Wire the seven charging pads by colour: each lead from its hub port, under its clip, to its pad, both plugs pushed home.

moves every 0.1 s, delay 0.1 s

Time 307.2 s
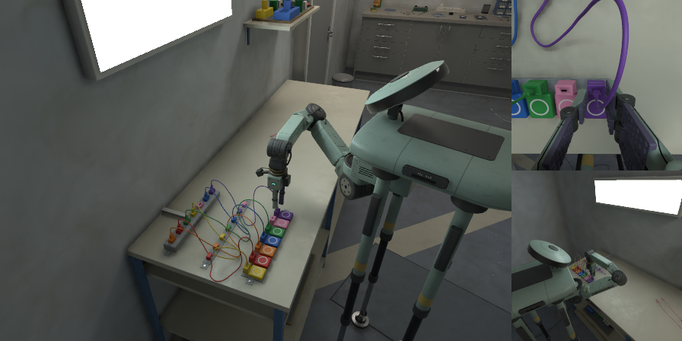C534 R517714513500600500538500593023e558663593

R500450500e502483492
R501453504501499500520e503485493
R502464520501496500500
R503479537500494500500
R504494549500492500500
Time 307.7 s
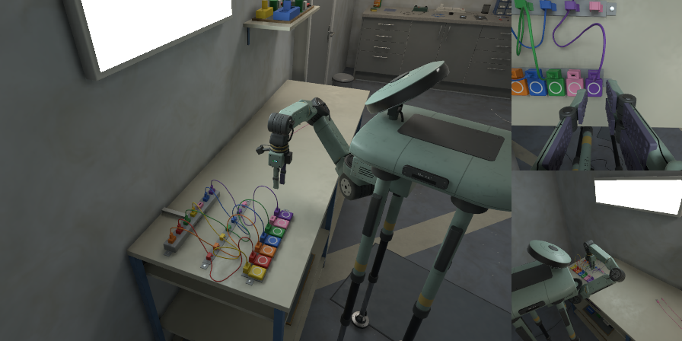C534 R517690516499600501536499593027e561656590

R504503553500490500500e539515521
R504507554501490500500e550504516
R505507555501490500500e551502512
R505508556501490500500e551498506
R505508554501491500500e544501504
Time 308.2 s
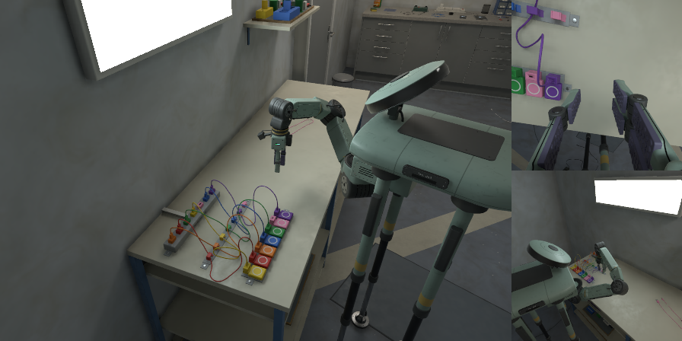C534 R519690544499600500519500598043e582663600

R505507553501491500500e536505503
R505507555501490500500e533504501
R505507556501490500500e532498497
R505507555501490500500e526500497
R504506554501490500500e521498496
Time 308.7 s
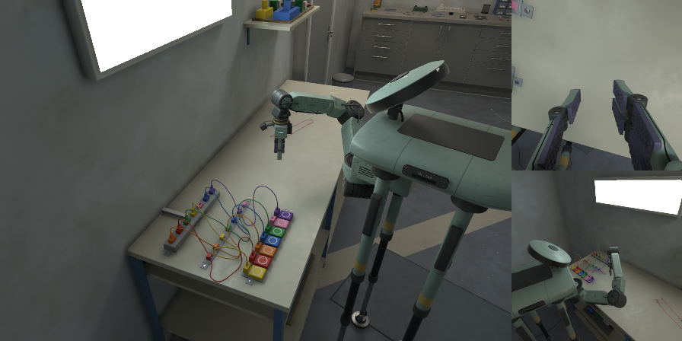C534 R522694573499600500501500600043e603664601

R504507555501490500500e515503499
R504506554501491500500e510506501
R504507554501491500500e508499498
R504507555501490500500e505499499
R505507555501490500500
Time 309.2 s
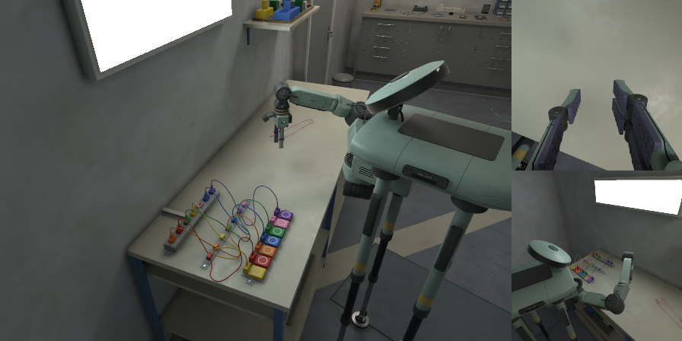C534 R524698603499600500484500599043e611665601

R504507555501490500500
R503507553501490500500
R503507553501490500500
R503508554501490500500e488496500
R503508554501490500500e484495500
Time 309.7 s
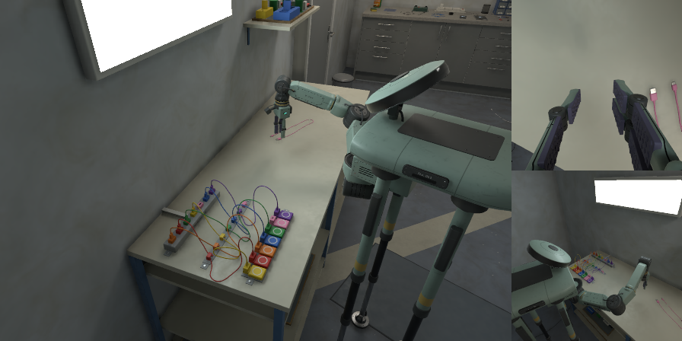C534 R527702632500600500466500594043e608669603

R503509554501490500500e480502502
R502516547501490501500
R502522541502491500500
R501527533502491500500
R499531525501492500500
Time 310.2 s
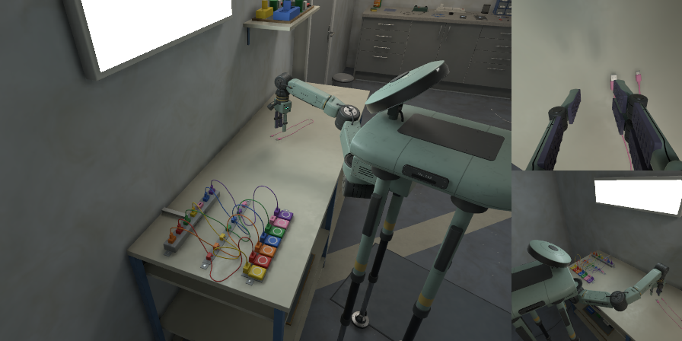C534 R530709659500600500450500587043e598671604

R498529517501494500500
R499524512501495500500
R499513506
hold
hold
